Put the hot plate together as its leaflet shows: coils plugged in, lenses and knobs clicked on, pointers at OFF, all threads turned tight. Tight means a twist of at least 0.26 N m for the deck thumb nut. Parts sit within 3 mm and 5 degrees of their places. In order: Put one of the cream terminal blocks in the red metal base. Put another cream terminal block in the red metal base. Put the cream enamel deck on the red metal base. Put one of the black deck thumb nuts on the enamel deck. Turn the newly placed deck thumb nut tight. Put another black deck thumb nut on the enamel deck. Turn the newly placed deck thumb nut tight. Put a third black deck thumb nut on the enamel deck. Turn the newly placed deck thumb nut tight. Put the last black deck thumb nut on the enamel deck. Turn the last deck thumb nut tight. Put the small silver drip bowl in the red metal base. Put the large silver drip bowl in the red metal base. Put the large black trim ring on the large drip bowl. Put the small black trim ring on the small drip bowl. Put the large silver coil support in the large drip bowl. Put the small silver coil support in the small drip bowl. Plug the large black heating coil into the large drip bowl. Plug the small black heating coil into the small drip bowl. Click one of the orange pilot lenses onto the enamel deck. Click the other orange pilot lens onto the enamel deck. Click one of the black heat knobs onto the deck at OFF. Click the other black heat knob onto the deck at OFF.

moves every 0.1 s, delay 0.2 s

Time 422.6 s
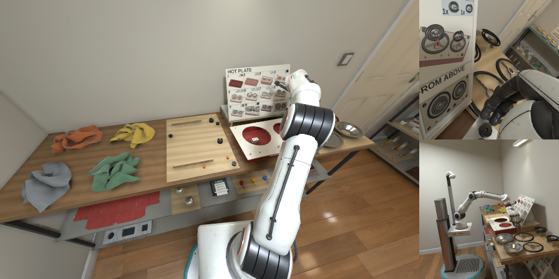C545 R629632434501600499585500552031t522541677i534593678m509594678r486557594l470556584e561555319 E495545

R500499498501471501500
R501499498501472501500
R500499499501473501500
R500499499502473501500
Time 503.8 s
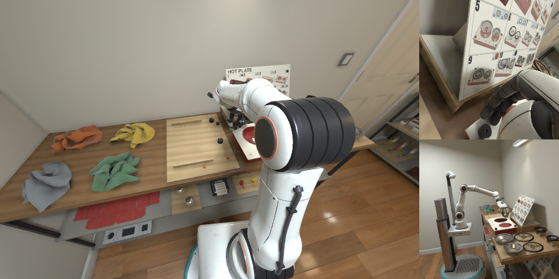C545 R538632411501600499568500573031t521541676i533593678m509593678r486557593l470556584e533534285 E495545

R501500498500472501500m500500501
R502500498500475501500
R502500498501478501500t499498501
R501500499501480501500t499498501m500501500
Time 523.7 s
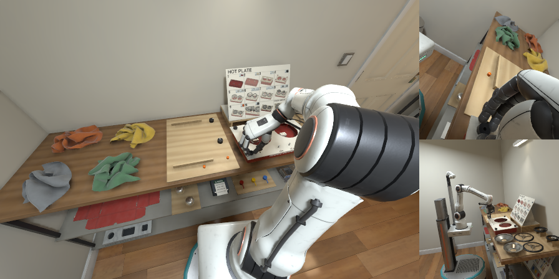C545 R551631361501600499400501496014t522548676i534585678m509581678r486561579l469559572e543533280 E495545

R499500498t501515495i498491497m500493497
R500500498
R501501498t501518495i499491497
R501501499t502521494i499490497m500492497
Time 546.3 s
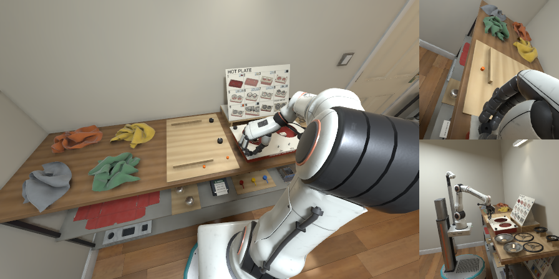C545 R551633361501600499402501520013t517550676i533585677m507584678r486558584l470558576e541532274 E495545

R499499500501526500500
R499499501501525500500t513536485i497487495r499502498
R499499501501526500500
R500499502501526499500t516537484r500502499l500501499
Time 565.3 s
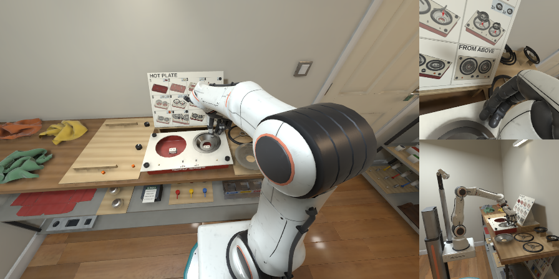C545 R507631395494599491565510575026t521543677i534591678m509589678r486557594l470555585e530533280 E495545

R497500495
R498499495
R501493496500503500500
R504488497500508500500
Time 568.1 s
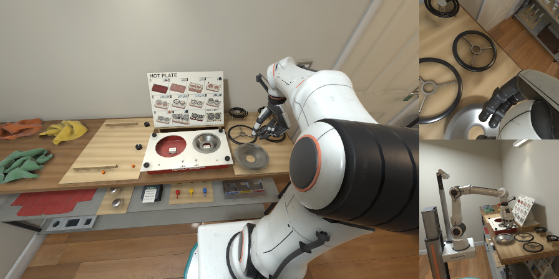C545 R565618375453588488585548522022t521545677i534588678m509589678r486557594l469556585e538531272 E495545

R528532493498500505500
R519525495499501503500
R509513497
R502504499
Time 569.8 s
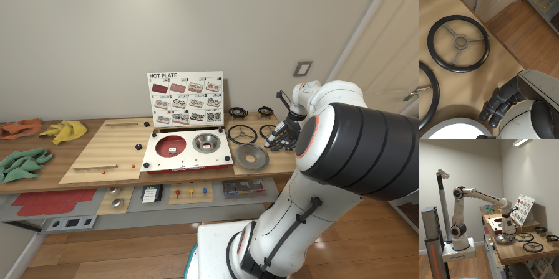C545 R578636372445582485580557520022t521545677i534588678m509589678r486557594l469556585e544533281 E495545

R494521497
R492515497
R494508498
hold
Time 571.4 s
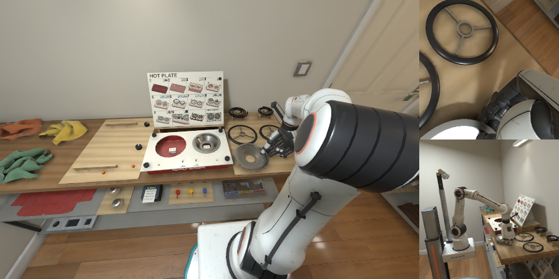C545 R575645371445582486580557520007t521549677i533577678m509576678r486557594l469556585e545533282 E495545

Rt501511497i499494498m499497497r500500496l501500496
R500497499t501511497i499495498m499495497r500500496l500500496
R500487499t501511497i499494498r499501496l500501497
R498474500t501512496m500495498l500501498
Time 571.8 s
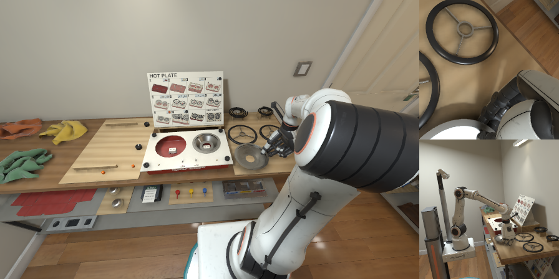C545 R575645371445582485580557520003t522552676i533575678m509576677r486557590l470556581e545533282 E495545

R488464501t501513496i499494498r499501497l500501498
R476459502t501514496i498493498m500494498r500501498
R464461503t501515495m499493497r500501498l501500498
R455467504
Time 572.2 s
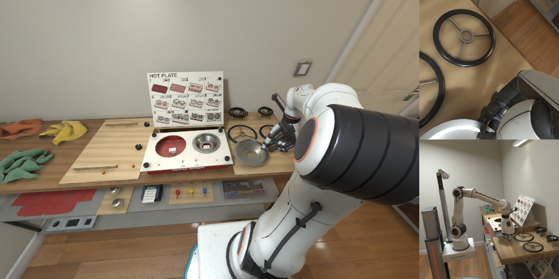C545 R570631372446583486580556520002t522552676i534575678m509576677r486558586l469557578e541532277 E495545

R450475505t501517495i498492497r500501498
R447482505t501518494i498491496l500501499
R446489505
R446495505t502520493i498491496m500492496r500500499
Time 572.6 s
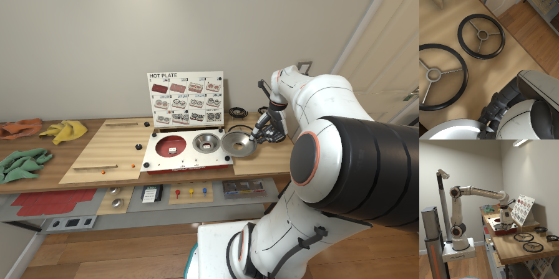C545 R549620374446583486581555520001t521552676i533574678m508576677r486559584l470557577e537531271 E495545

R444498505
R444499505t502522492i498490496r500501498l501500499
R444500505
R445500505t503524491i498489496m499490495l500500499
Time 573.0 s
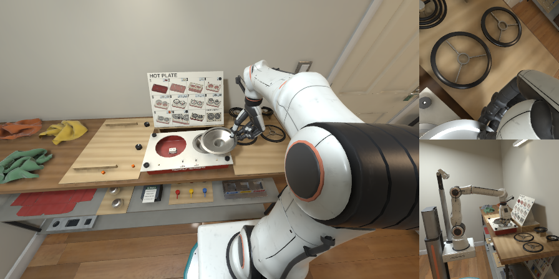C545 R528618376446583486581556520001t521552676i533574677m509575677r486559584l469558576e536531271 E495545

R444500505
R445500506t503525491r499500499l500501499
R445502505t503526490i496488495m499489495r499501498
R446504505
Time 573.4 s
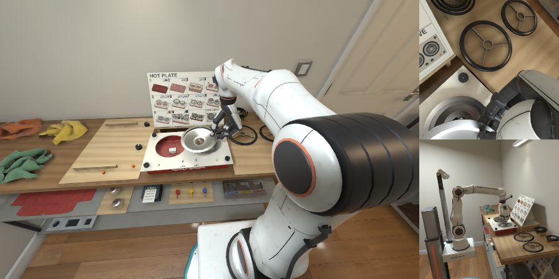C545 R501619379446583486581555521001t521553676i534574678m509575677r486560582l469558575e533532276 E495545

R445506505t503528489i497487494m499488494l501500499
R447508505
R456509504t503529488i497486494r500500499l500500499
R468508503
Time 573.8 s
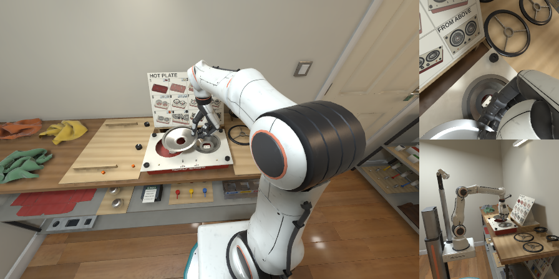C545 R478621381446583486581556521000t521553676i534573677m509575677r485561581l469559574e527534284 E495545

R483504501
hold
hold
hold
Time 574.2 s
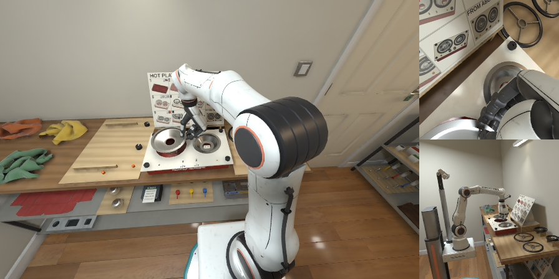C545 R468624382446583486580556521000t521553676i534574677m509575677r486560580l468559573e524535288 E495545

hold
R501499499500500501500
R501503499
R501511499
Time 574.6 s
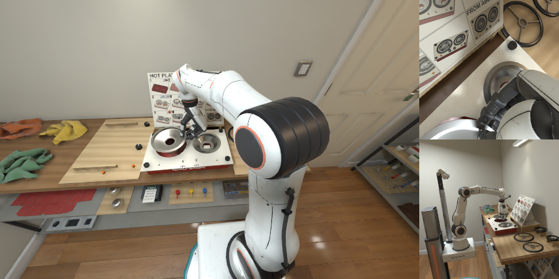C545 R469624382445582486580557521000t521553676i534574677m509575677r486560580l468559573e524535288 E495545

R502517500
R502518499500500501500
R501512499501501498500
R499504498503501492500
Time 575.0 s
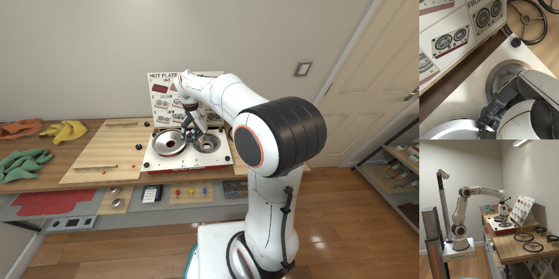C545 R469629382445582485579557521000t521553676i534574677m509575677r486560580l468559573e524535288 E495545

R498499498503500489500t502515495i498493497m499495497
R498499499503500489500t500501500i500500501m500501500
R499499499503500491500t500499500i500501500m500501500
R500499499502500491500t500498500i500501499m500501500
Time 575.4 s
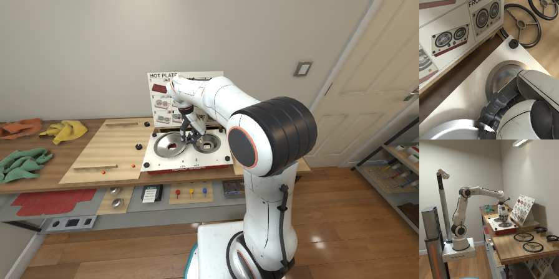C545 R469632382456589489587545522002t521552676i534575678m509576677r486560580l468559573e521536289 E495545

R500500499502500491500t500500499i500499499m500499500
R499499499502500491500i500500499m500500499
R499499498502500491500t500497500i500503500m500503499
R499500499502500491500i499503499m500504499
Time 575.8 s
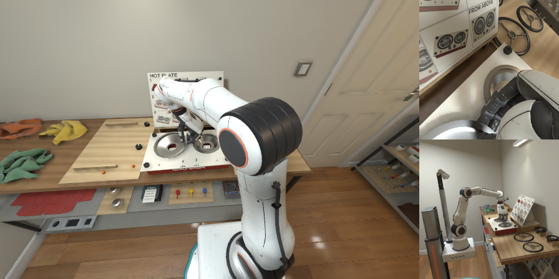C545 R469632382469595493592532524006t521550676i534577678m509578678r486560580l468559573e517537291 E495545

R499500499502500492500t501495500i500508499m500507499r500499502l500499502
R500501499502500492500i499508500m500505501r500498506l501498505
R500500498502499492500t500500501i499508501
R499500499502500492500t500502501r501496506l502497505
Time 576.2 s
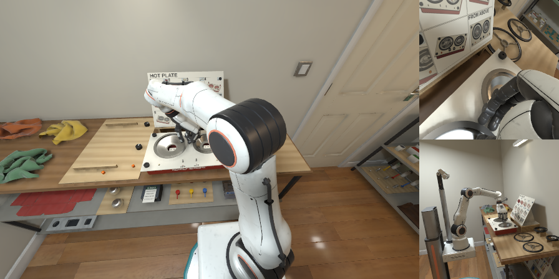C545 R469632382482598496595519524018t522545676i533583676m509585677r486559583l468558575e513539293 E495545

R499501499501500494500t500498500i500510501m500505500r500497505l502497504
Rr500498504l501498504
Ri501508501r500500503
Ri501506501r500501502l500501502
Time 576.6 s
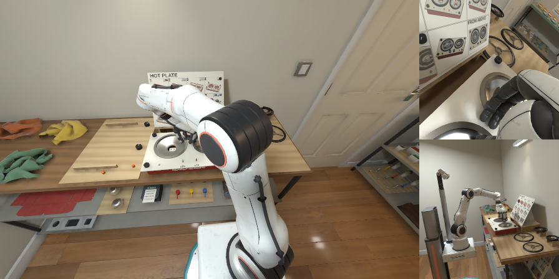C545 R469632382490599498596510525025t521544676i532591677m509589678r486555590l470554581e510541294 E495545

Rr500501502
Ri501504501r500501502l500501502
Ri501503502
hold
Ri502502502
R501497500
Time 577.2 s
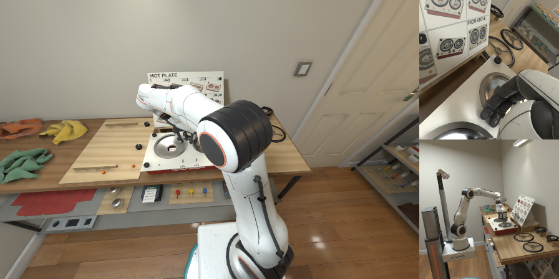C545 R469632382490599498596510525027t521543676i533592678m509590678r486557593l469555585e510541294 E495545

R501489500
R502482499500500501500i500499500
R502478499i499497499
R501484499i499496499
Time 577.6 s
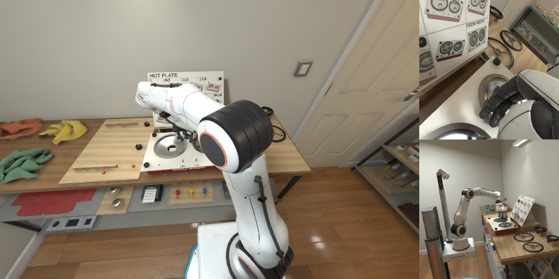C545 R469628382490599498596510525028t521543676i535594679m509590678r486557593l469555585e511540293 E495545

hold
R501499499
hold
hold
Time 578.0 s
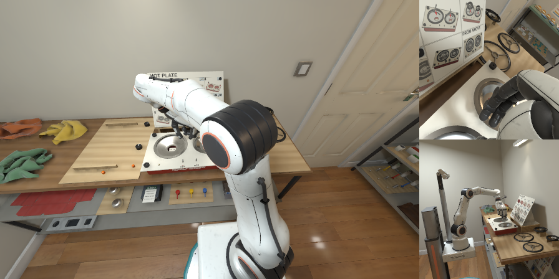C545 R469624382490599498596511525026t521543676i534590678m509590678r486557593l469555585e511540293 E495545

hold
hold
R502499499
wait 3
Rt500498501i500503501m500499500
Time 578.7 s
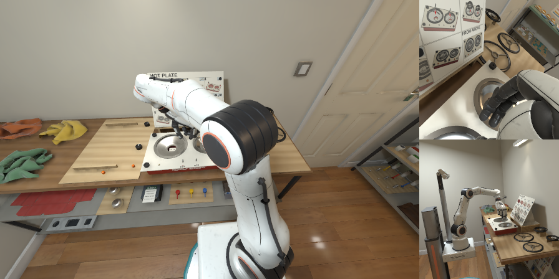C545 R469624382490599498596511525026t521543676i534590678m509590678r486557593l469555585e511540292 E495545

Rt499486503i498517503m499491494
Rt499466503i497537503m498474467
Rt500453499i494547498m499472443
Rt501461497i490537495m501486444
Rt501475496i491520495m501498471
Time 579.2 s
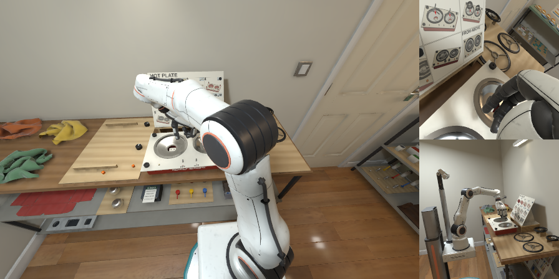C545 R469624382490599498596511525065t520509680i530628681m507563640r486557593l469555585e511540292 E495545

Rm501499490
Rm500501494
hold
R509497500500497500500t500509502i500495502
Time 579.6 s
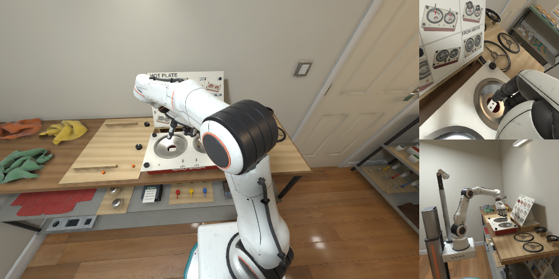C545 R469624382490599498596511525099t522484675i522648676m509560609r486557593l469555585e511540292 E495545

R522495501500491499500t500514502i500490502
R537493503501486499500t500514501i500490501
R549493504502483499500t500510500i500489500
R555494504502481498500t500509500i500489500
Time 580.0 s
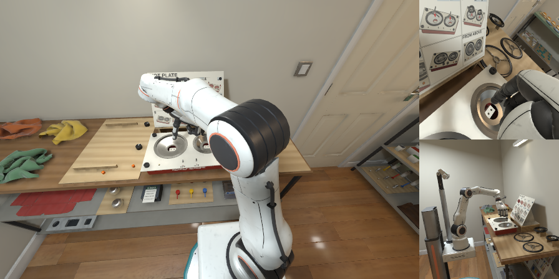C545 R478622383491600496592510537080t522498677i522638678m508562606r486557593l469555585e517536288 E495545

R557496504501481498500t500511500i500488500
R558498504502481497500t500511500i500488500
R558498504502482498500t500509500i500489500
R559498504502482498500t500509500i500488496
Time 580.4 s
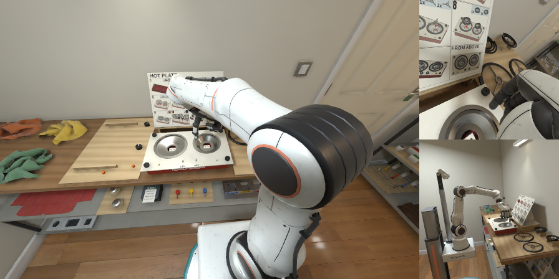C545 R502621385494600495578507562060t522511677i522623678m508562606r486557593l469555585e530532274 E495545

R558499504503482498500t500508496i500488489
R556505504503482498500t500508491i501488481
R553515504503483498500t501509484i502489484
R549527503503484498500i502490491
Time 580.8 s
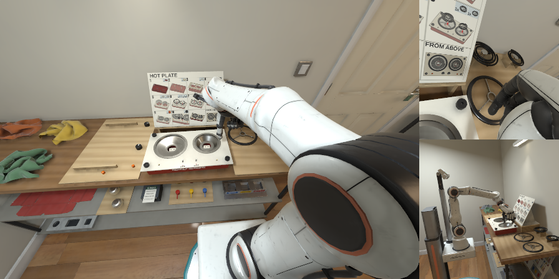C545 R526622387497600496557505582039t522523673i522604666m508562606r486557593l469555585e536531262 E495545

R542535503503485498500t500504490i501490497
R535537502503487498500t501508492i501494499
R527534501503490499500t502511495i501496500
R516522500503495499500t502510498i500498500
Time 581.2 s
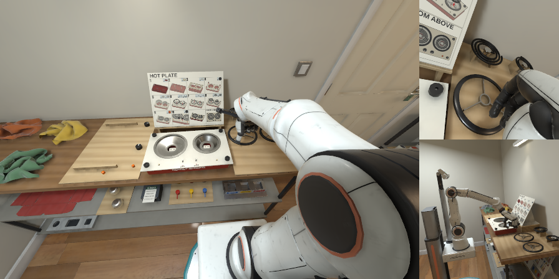C545 R543634389499600497538503592026t523530658i524594657m508562605r486557593l469555585e536531261 E495545

R508509500t499496501i500498499
R502501500501500499500t500502498i501492497m500500497r500501498l501501498
Rt501503499i500499500m501500500r500500501l501500500
Rt501503499i500499500m500500501r500500501
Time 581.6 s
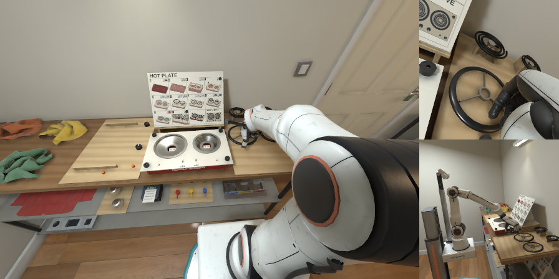C545 R549642389500600500532500595018t523537655i525590656m508562604r486557593l470555584e536531265 E495545

Rt500502500i499503501
Rt500502501
R499500500
Rt500501500
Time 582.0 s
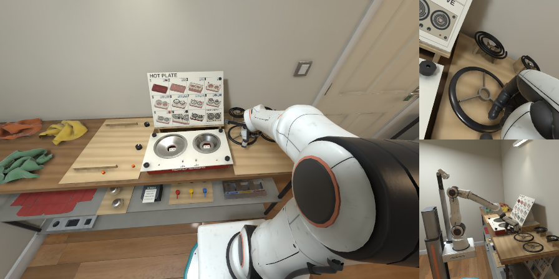C545 R549642389500600500532500595013t524541654i525590656m509562605r486557594l470555585e536531265 E495545

hold
hold
R500508504
R499516509
R499519508
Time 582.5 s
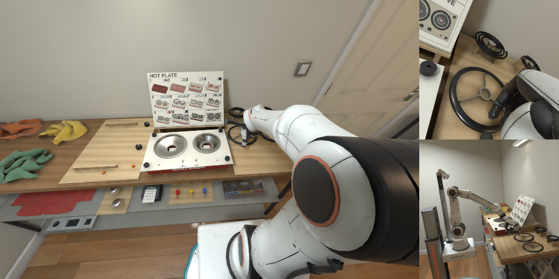C545 R549643390500600500532500595012t524543654i525591656m509562605r486557594l470555585e536531266 E495545

R500516505501500500500
R501515501
R501514499
R500508499
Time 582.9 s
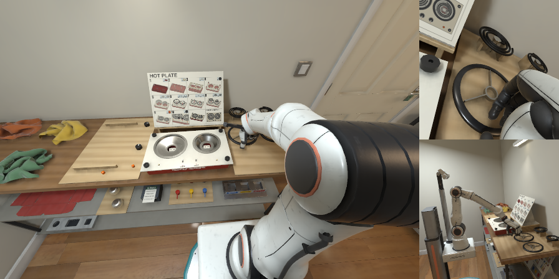C545 R549651393500600500532500595012t524543654i525591656m509562605r486557594l470555585e537531273 E495545

hold
R500500499i500501501
Rt500502500i500498501
Rt500505500i500496501
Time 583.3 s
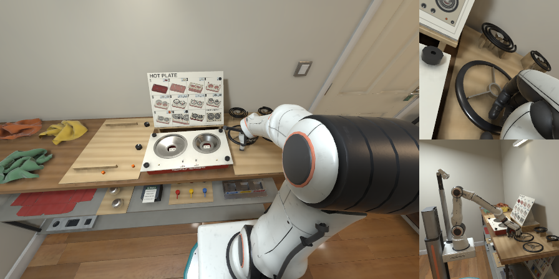C545 R548654393500600500532500595012t524543654i525590656m509562605r486557594l470555585e537532274 E495545

Ri500495500
Ri501495500
Rt500502500i501495500
Rt500502500i501495500
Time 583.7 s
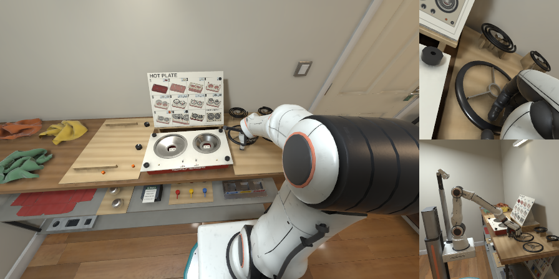C545 R549653393500600500532500595005t524547654i525586656m509561605r486557594l470555585e537532274 E495545

Rt500503500i500495500
Rt500503500i500496500
Rt500504500i500496501
Rt500504500i500499501
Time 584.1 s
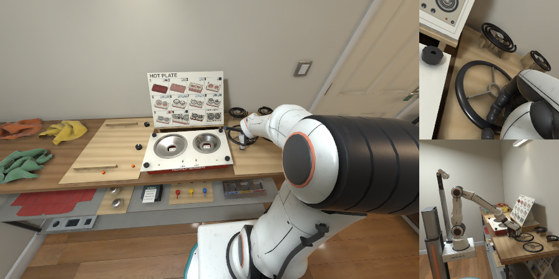C545 R549654393500600500532500595000t524550655i526581656m509561605r486557594l470555585e537532274 E495545

Rt500501499i500499499r500500499
Rt501505497i501495497m500500497r500501496l500501497
Rt501509495i501490495m500500495r500500496l501500496
Rr500500496l501501496
R500498500t501510495i502490495m500500495r500500496l501501496
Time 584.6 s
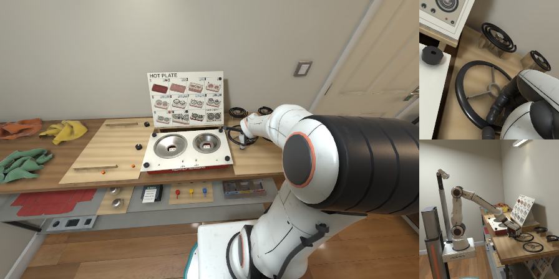C545 R549654393500600500532500595000t524552654i526579656m509562603r486558591l470556583e537532274 E495545

R500488500t501511495i502491496m500500496r499500496
R500474498m500500496r499501496l500501497
R501460493m500500496r500501496l500501497
R501453487i501491496m500500496r500501496l500501497
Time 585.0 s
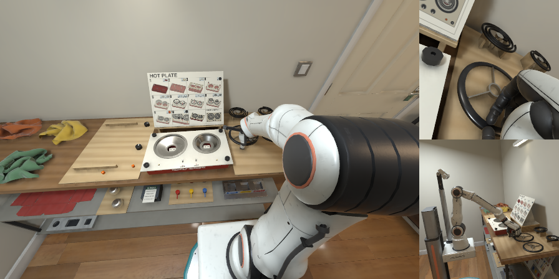C545 R549650393500600500532500595000t524552654i527578656m509562597r486557586l470557578e536531270 E495545

R499449481500499500500m500500496r500501496l500501497
R495454474m500501496l500501497
R488465464499498501500r499502498l500501498
R480477458m500502498
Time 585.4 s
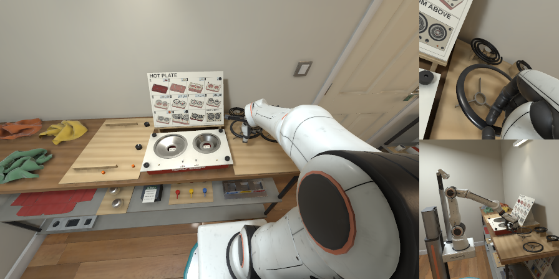C545 R548630386501600501531499595000t524552655i526578656m509562592r486558581l469558574e535532253 E495545

R470489460499498500500
R461496465498498500500t503511494r500502499
R454499473498498500500
R450499482498497501500
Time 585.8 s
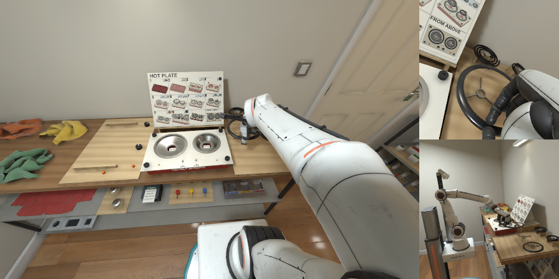C545 R540622372501600502529498596000t524552655i526578656m509564589r486560580l469559573e536535237 E495545

R448500489
R447501492498498501500
R445501494499498501500
R445500495499498501500
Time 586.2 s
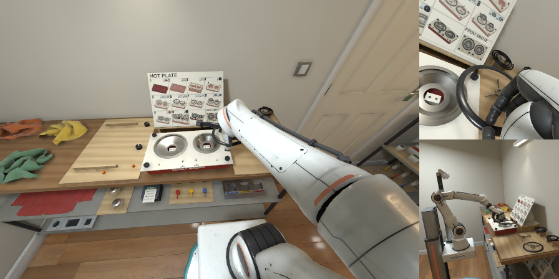C545 R516621362501600501526499596000t524552655i526578656m509564589r486561579l469559572e548537234 E495545

R446500495499498501500
R445500496499498502500
R446501496499497502500
R446502496
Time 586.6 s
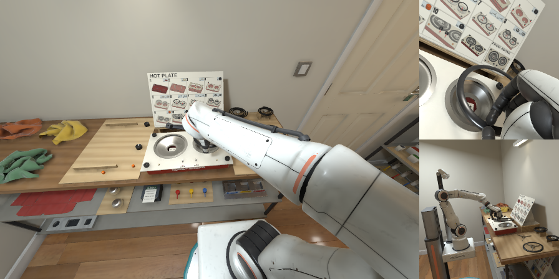C545 R492621360502600501524499597000t524552655i526578656m509564589r486561579l469559572e549533247 E495545

R446504495499498501500
R446507495500498501500
R449512495500498502500
R453516496500498502500
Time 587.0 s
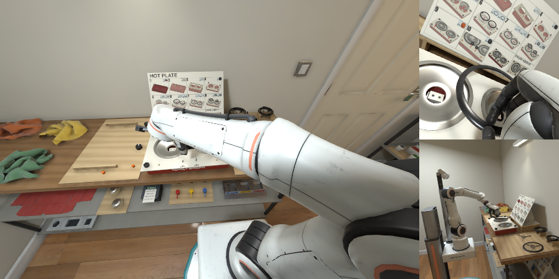C545 R468622358502600500521499598000t524552655i526578656m509564589r486561579l469559572e540531260 E495545

R463519497
R475518498
R488510499500499502500
hold
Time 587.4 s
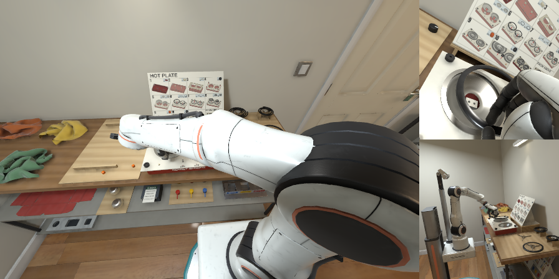C545 R450630356501600500520499598000t524552655i526578656m509564589r486561579l469559572e528531269 E495545

R501499500
hold
R501500500500499501500
R502503500500496505500
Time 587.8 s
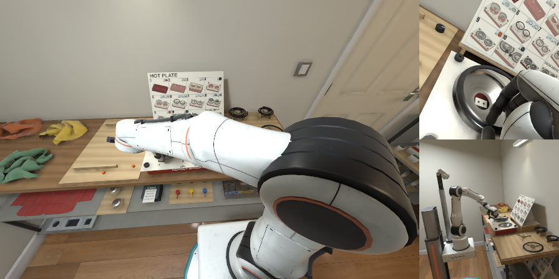C545 R448632356500600500519500598000t524552655i526578656m509564589r486561579l469559572e528531269 E495545

R503507500500493509500
R504509500501493508500
R503509499501496505500
R501509499503499502500
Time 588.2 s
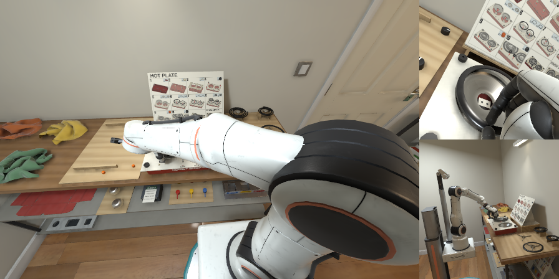C545 R448633356493600500513501599000t524552655i526578656m509564589r486561579l469559572e531531267 E495545

R501506500504500501500t502508496i501493497
R501503499503500500500t501503499i501498499
R501500500t500499500i500501500
Rt500498500
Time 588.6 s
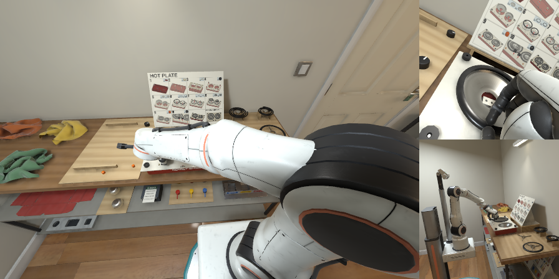C545 R448638356489599503510498600000t524552655i526578656m509564589r486561579l469559572e533531266 E495545

Rt500497500i499502500
Rt500497500i499503500
Rt500495500i499507500m500499502r500499502l500499502
Rt500495500i499509500m500499508r500500505l500499504
